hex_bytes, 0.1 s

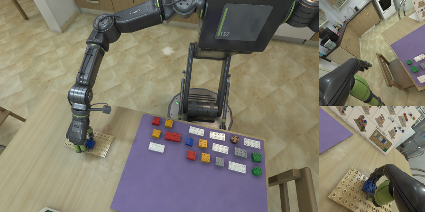R -298 709 267, -1 100 -1, -27 -2 -96, 27, tips 15 27 124, 23 69 125, 7 69 125, -10 43 56, -22 42 51. L 548 433 241, 0 100 0, 11 0 99, 96, tips 15 12 123, 21 -106 124, 4 -106 125, -13 -107 122, -28 -104 102. Base. Camera 738, -1 85 53, 100 1 0

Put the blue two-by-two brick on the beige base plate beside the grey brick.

7FC8097EF800800800A8A7FB7DF8027FE82180180081A8038008008008008008008057FB801800800800000800800800800800800800800800800800800800800800800800800
